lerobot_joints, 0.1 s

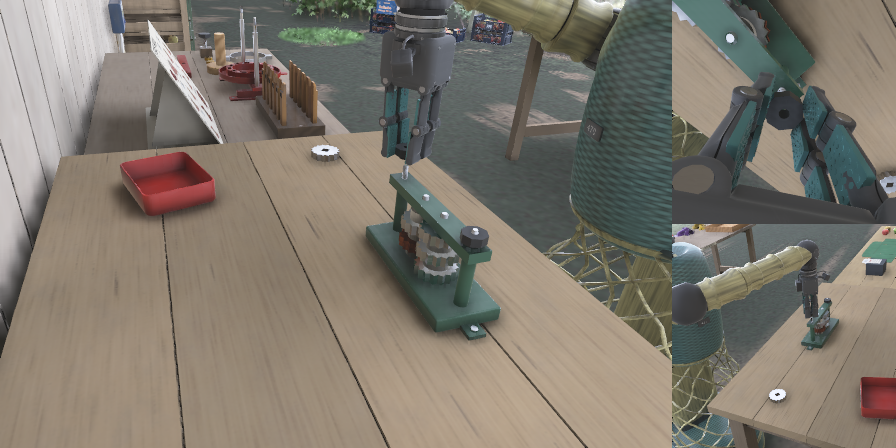R joints 108 7 90 97 -72 -89 -138, 601 236 156, 0 0 -100, 74 -67 0, 27. Torso joints 520. Base. Camera 741 909 418, -6 -86 -50, -100 4 4
{"j1.pos": 108.2, "j2.pos": 6.6, "j3.pos": 89.6, "j4.pos": 96.5, "j5.pos": -71.7, "j6.pos": -89.5, "j7.pos": -138.0, "grip.pos": 24, "t1.pos": 519.8, "forward.pos": 0.0, "left.pos": 0.0, "turn_left.pos": 0.0}

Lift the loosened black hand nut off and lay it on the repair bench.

{"j1.pos": 110.7, "j2.pos": 9.9, "j3.pos": 88.8, "j4.pos": 100.8, "j5.pos": -69.3, "j6.pos": -88.4, "j7.pos": -119.9, "grip.pos": 1, "t1.pos": 520.7, "forward.pos": 0.2, "left.pos": 0.0, "turn_left.pos": 0.0}
